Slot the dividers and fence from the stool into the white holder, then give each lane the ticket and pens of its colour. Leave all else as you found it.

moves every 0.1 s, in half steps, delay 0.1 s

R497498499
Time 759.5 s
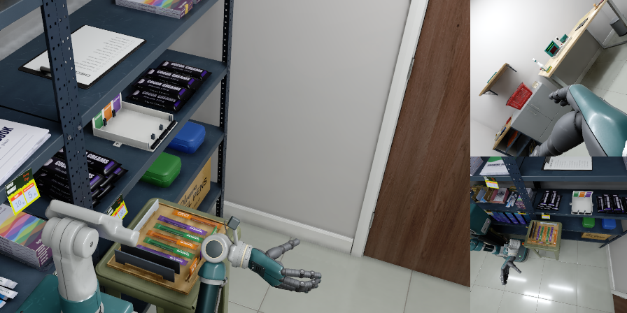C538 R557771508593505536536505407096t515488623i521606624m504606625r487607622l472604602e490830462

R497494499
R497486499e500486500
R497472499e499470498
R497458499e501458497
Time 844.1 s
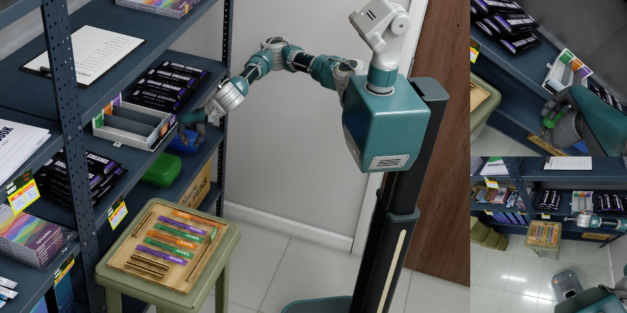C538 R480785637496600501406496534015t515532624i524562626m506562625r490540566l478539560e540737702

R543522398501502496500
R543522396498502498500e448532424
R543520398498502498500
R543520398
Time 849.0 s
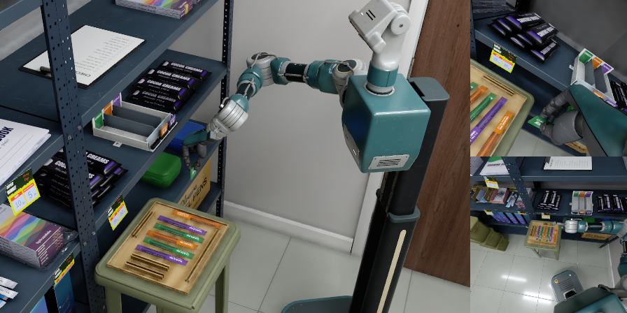C538 R480788620495599487407500536001t515537624i524552626m506554625r490541559l478541553e534743693

R454478595493500505500e555468562
R447480591493500505500
R440484588493500503500
R433490580493500503500
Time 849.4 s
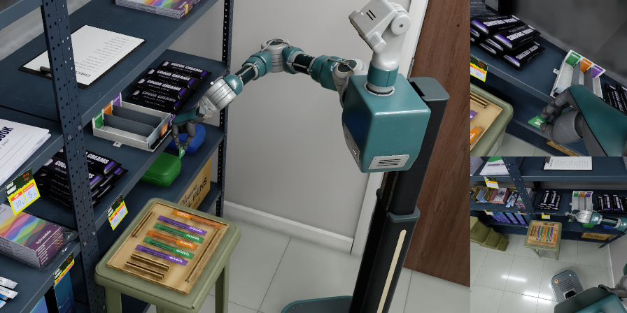C538 R467783642493598481407500536001t515537624i524552626m506554625r490541559l478541553e547736707

R429494571
R434498556498500502500
R442500544498502502500
R457502530
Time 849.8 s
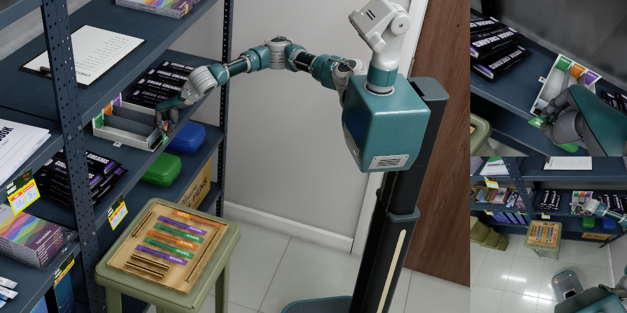C538 R455783654493597478407501536001t515537624i524552626m506554625r490541559l478541553e547735708

R470500518500500502500
R484498507
hold
hold
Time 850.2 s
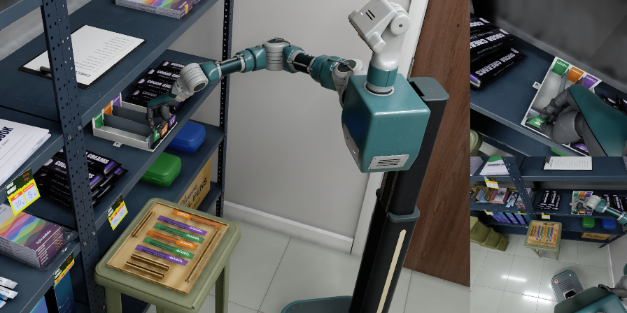C538 R448783657492597477407501536001t515537624i524552626m506554625r490541559l478541553e545735706

R504500499
R504502499500502502500
R500506498501506504500
R498510498501510504500
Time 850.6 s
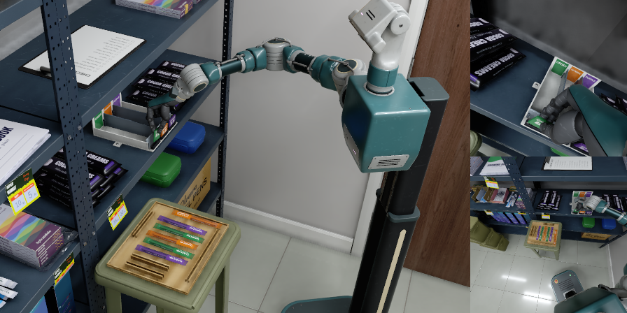C538 R448784657490597478407499538001t515537624i524552626m506554625r490541559l478541553e545736706

R498516498501508504500
R500516498500504502500
R504512501502502500500
R505504503505500497500
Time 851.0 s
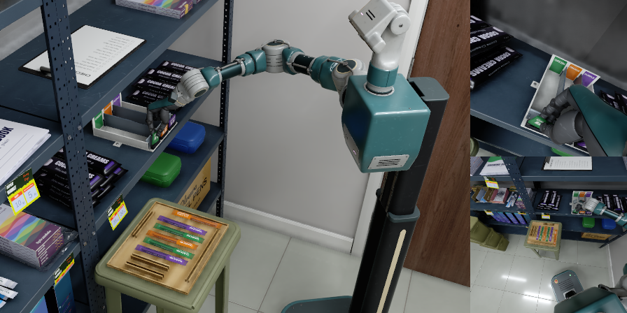C538 R448787657488597478409498541001t515537624i524552626m506554625r490541559l478541553e545737706

R503502496513500495500e484494489
R498502489524500491500
R497504483531500490500
R497504483529500489500
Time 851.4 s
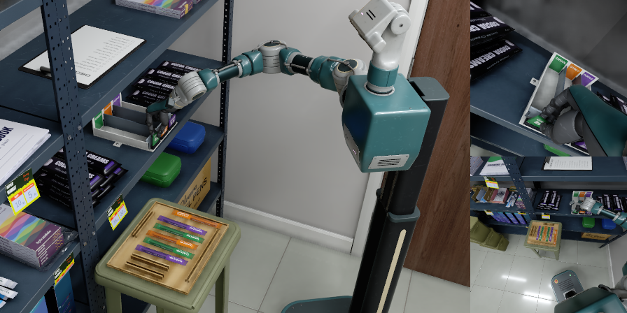C538 R448788657493599490409497541000t515537624i524552626m506553625r490541559l478541553e542737703

R500504490518500493500
R501500496507500497500
hold
hold
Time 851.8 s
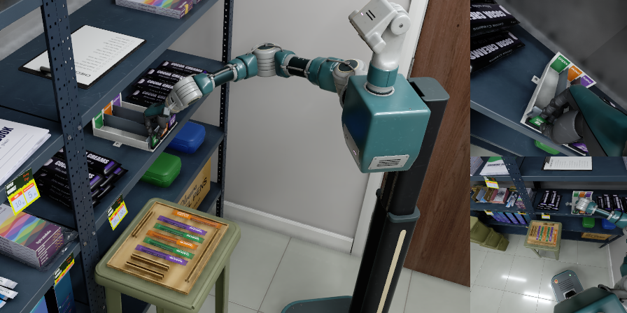C538 R447788656497600501409497541000t515537624i524552626m506553625r490541559l478541553e537737698

Rt501505498i500498499r500501500
Rt500502500i500499500m500499500
Rt500499500i500501500m500501500r500499500
Rt500499500i499501500m500502500r500499500
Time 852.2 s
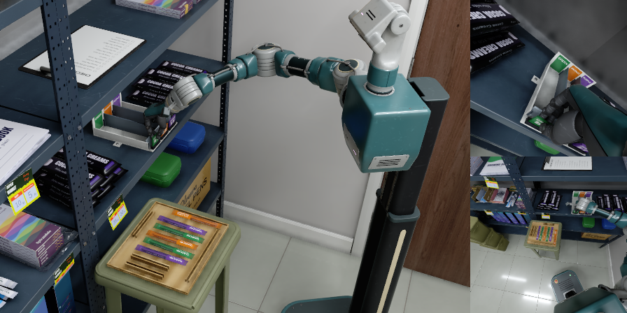C538 R447788656497600501409497541002t515536625i524552626m506553625r490541559l478541553e537737698

Rt500498500i500502500m500503500
Rt500498500i500503500m500504501
Rt500495500i500507500m500508501r500500501l500500501
Ri500511500m500511501r500500502l501498503
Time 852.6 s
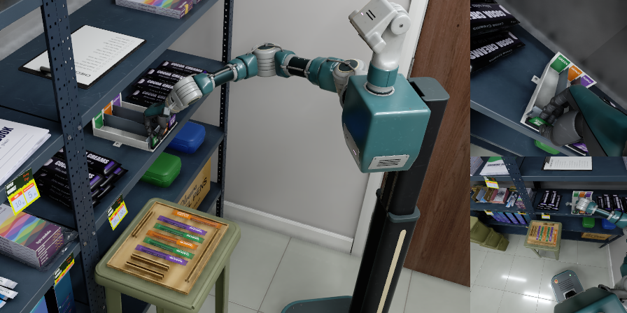C538 R448789656497600501409497541007t515533625i524554625m506554624r490540559l478541554e537737698

Rt500499500i500510500m500512502r500499503
Ri500510501m500511503r500499503l501499503
R500500502i501509501m500509503r500500502
R502486500500498500500m501509503r500500502l500500502
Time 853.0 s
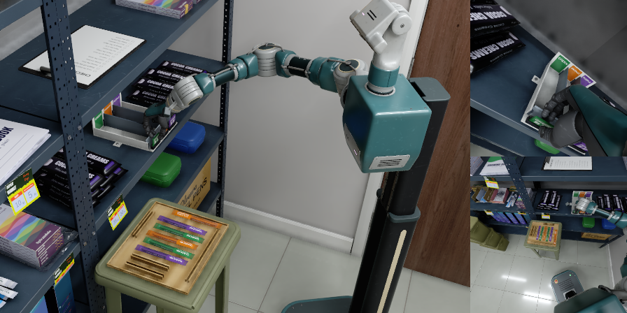C538 R448788656497600501409497541014t515531625i523560624m506560624r490540563l479539557e537737698

R511472498500496500500i501508502m501509503r500500502l500500502
R535472487502486500500i501506502r500500502
R565478472504478501500i500498501m500497500
R585486462504468501500i500495500m500494499r500501501l500500501
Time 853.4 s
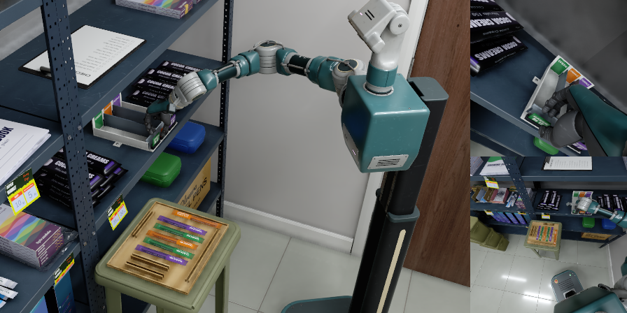C538 R454784653496600502405496532021t515531625i524567626m507568626r490540565l479539559e541735703

R591494455502464500500i500495499
R584502449502462500500i500497499m500497499
R571506441504462501500
R556510434504460501500e507498505
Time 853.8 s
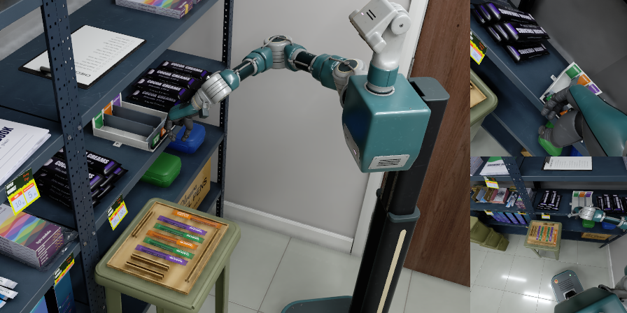C538 R469783645495600503401494509016t515531625i524562625m507562625r490540566l478539560e547734708

R545512427504460501500e496502497
R536514424504462501500e484506487
R530518420504462499500
R526518420504462501500
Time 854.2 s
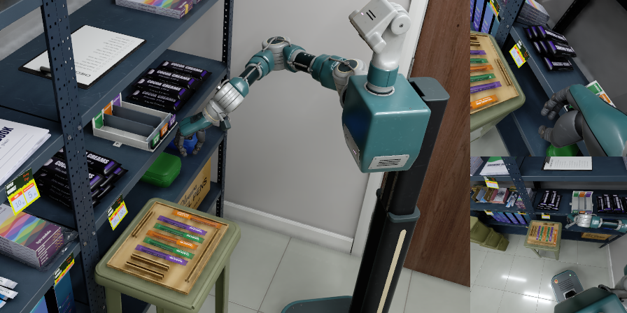C538 R478787628493600504403494478016t515531625i524562625m507562625r490540566l478539560e544736705

R528520420502462500500
R528520420502462500500
R528518420504462501500
R526518420504460501500
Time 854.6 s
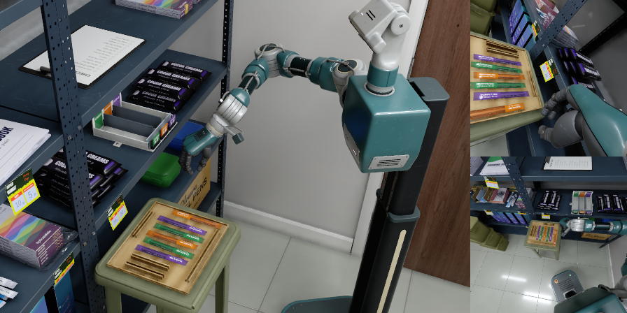C538 R484791612492600505413495452016t515531625i524562625m507562625r490540566l478539560e538740699

R526518420504460501500e470510465
R526520420504462503500e469510461
R527522418502462502500e468512455
R529534416502464500500
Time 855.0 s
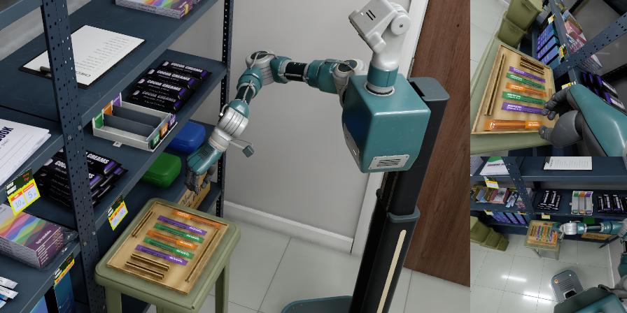C538 R489795595489599505430496429016t515531625i524562625m507562625r490540566l478539560e532742690

R529544416504470501500
R527552428502480500500
R520552443500488500500
R514544462
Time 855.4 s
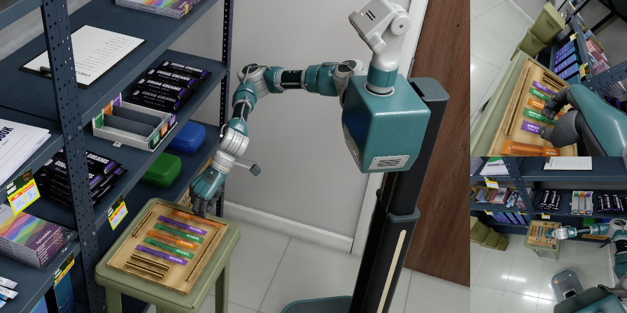C538 R493805580489599504442497418016t515531625i524562625m507562625r490540566l478539560e527749679

R511532476
R507516487
hold
hold
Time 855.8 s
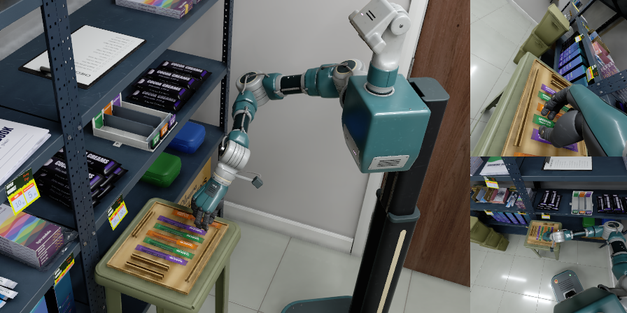C538 R494810577489599504443497418016t515531625i524562625m507562625r490540566l478539560e527752676

hold
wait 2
B500495503
B501486510
B503474517
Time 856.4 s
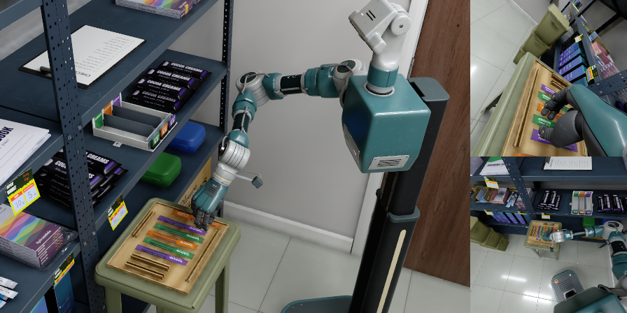C538 R494810577488599504443497418016t515531625i524562625m507562625r490540566l478539560e526752678

B504464523
B505456528
B505451532
B506449534
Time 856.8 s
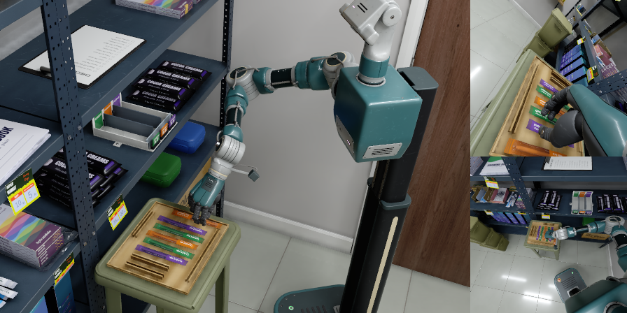C538 R491810585488599503450497414016t515531625i524562625m507562625r490540566l478539560e515752687

B506449534
R503500497 B506451532
B505456529
B504463525
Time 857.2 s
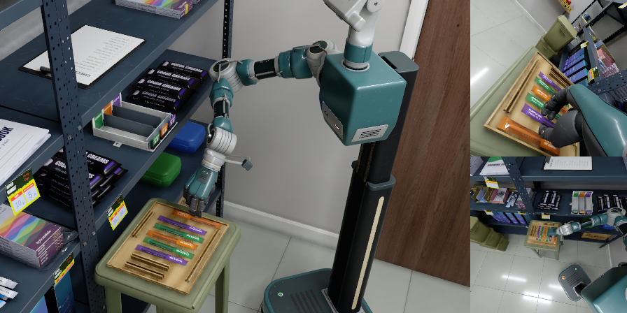C538 R487810593488599502458497409016t515531625i524562625m507562625r490540566l478539560e501752696

B503471520
B502481513
B501492506
hold
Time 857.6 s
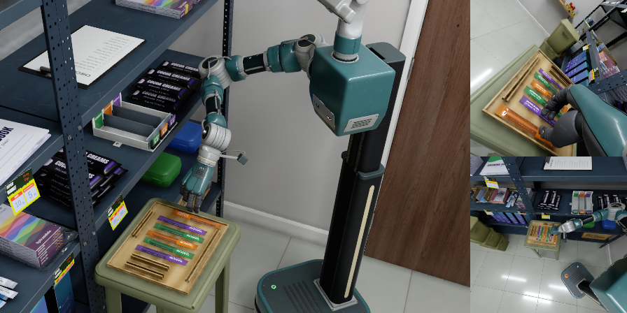C538 R485810596488599501462497407016t515531625i524562625m507562625r490540566l478539560e495753699

hold
hold
hold
hold
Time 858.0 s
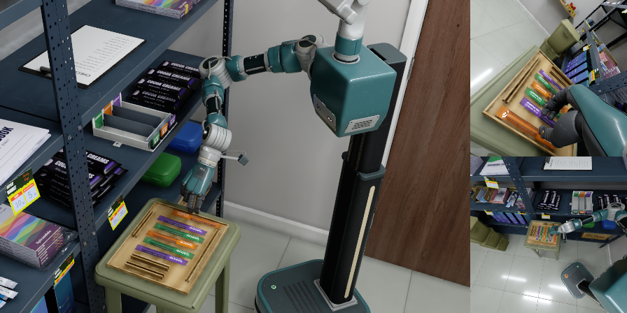C538 R486810595488599501462497408016t515531625i524562625m507562625r490540566l478539560e495752699

hold
hold
hold
R509502495498500505500t500496500i500504500m500504500
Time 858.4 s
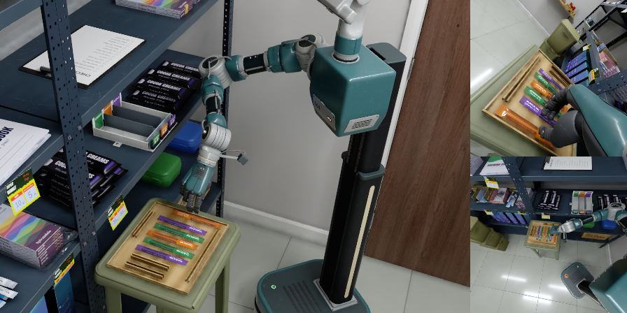C538 R486810595488599501462497408016t515531625i524562625m507562625r490540566l478539560e495752699

R517506492492502512500
R527510488490502517500
R533512484488502523500
R539516480483502528500i500501500
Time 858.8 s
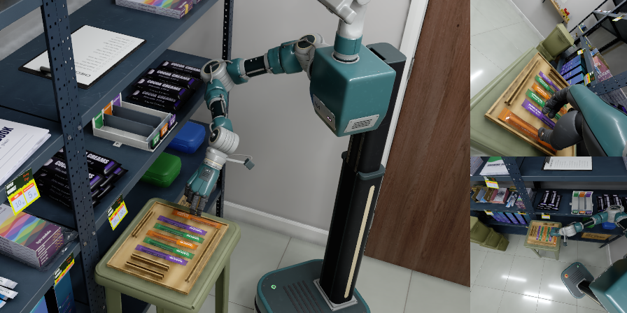C538 R489812593477597495462486409023t515528625i524566625m507566625r490540566l478539560e498759700

R541518477482504529500
R538522480483504528500
R532526482486502522500
R520530489492500514500e523532497
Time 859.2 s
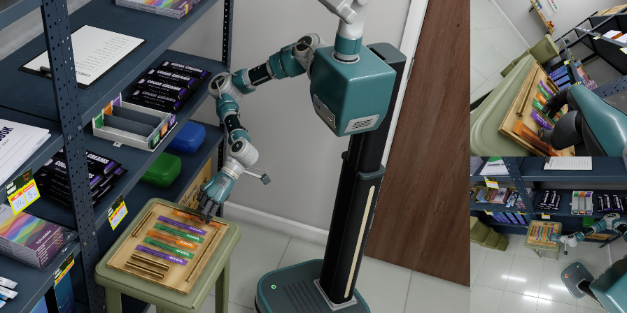C538 R496816589459590485464469412024t515528625i524567625m507566625r490540566l478539560e506771698

R509528495497500507500e512516497
R503518497498500504500
Rt501498500
R503508499t503496500
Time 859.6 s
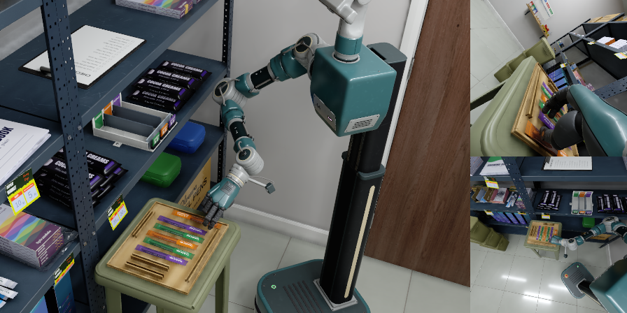C538 R497819588456588483465465413021t512531624i524567625m507566625r490540566l478539560e508773698

Rt504495501
R500506500t504494501
R495504502t505494502
R489500504t505493502
R481502507t505493502
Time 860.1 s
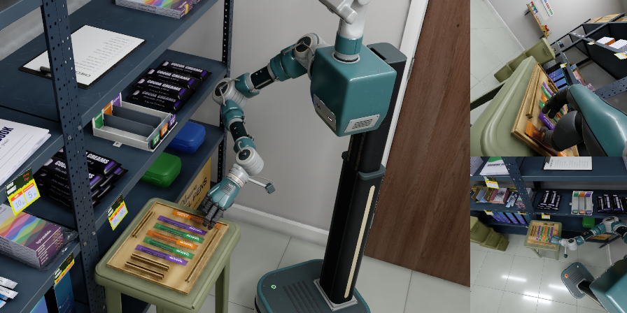C538 R496819588456588483465465413022t514530624i524567625m507566625r490540566l478539560e507773698

R476504509
R474506510t501493501
R476506509
R486506507t499492501
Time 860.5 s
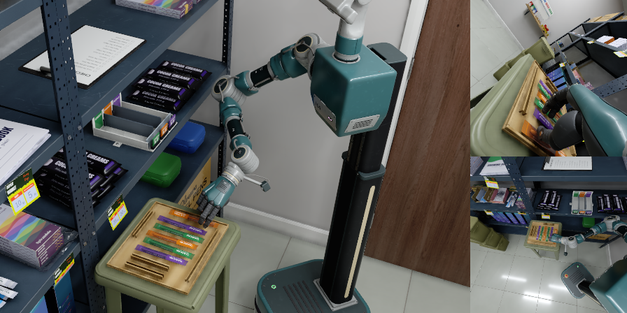C538 R492818589456588482465465413023t518529624i524567625m507566625r490540566l478539560e506771700

R494506504
Rt498492502
hold
hold
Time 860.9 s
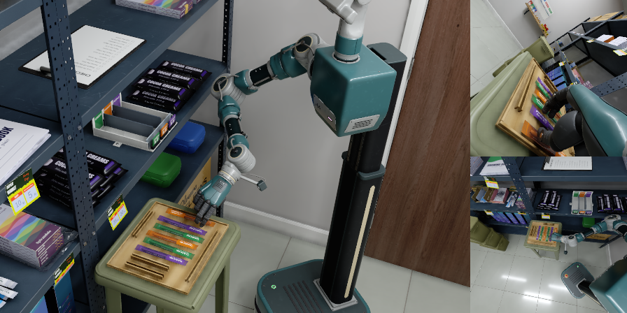C538 R491818590456588482465465413024t516527625i524567625m507566625r490540566l478539560e506771700

R495506491t499493501
R488504482
R486504472
R486504467t502496501
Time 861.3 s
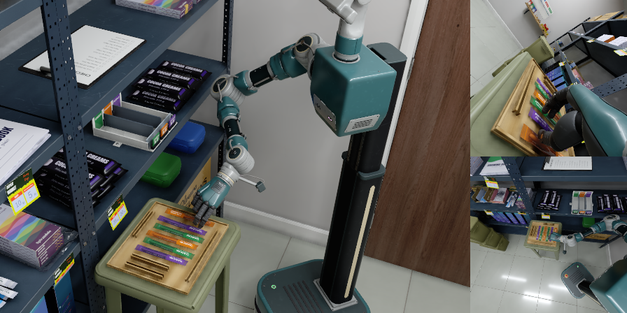C538 R489818586456588483465466413028t514524625i524567625m507566625r490540566l478539560e505771697

R486502463t502499500
R487498461t501504499e490496465
R486498463t500505499
R487498466
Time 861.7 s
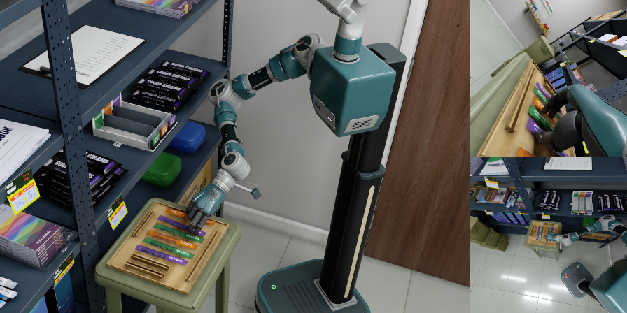C538 R486819580456588483465466413028t515524625i524567625m507566625r490540566l478539560e504771692

R490498469
R492496474t500501500
R497486488t500501500
R503472499
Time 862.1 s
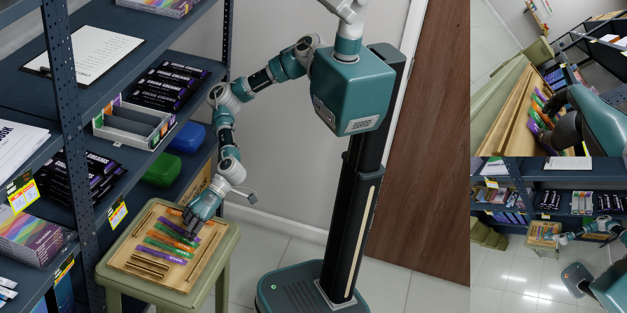C538 R483818574456588483465466413025t515526625i524567625m507566625r490540566l478539560e503770685

R507466510
R508470512
R505484509
R504494502
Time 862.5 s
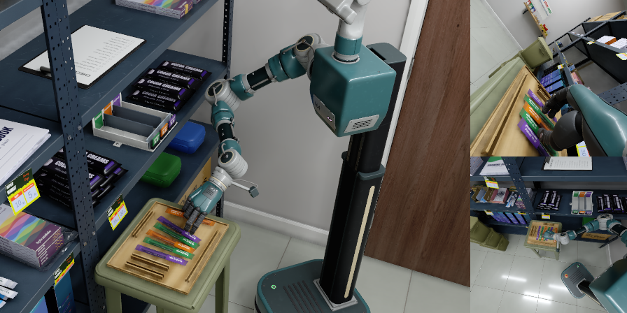C538 R484812576456588483465466413025t515527625i524567625m507566625r490540566l478539560e502768688

hold
hold
Rt500499500i500502501
Rt500491501i499511502m499492494
Rt499477502i497525502m498479476
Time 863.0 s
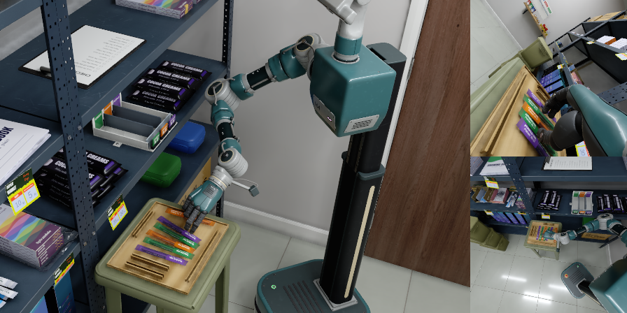C538 R484812576456588483465466413026t515526625i524568626m507566625r490540566l478539560e502768687

Rt500468500i494531499m499479461
Rt500471497i495526496m500488461
Rm501498477
Ri496505498m501499492
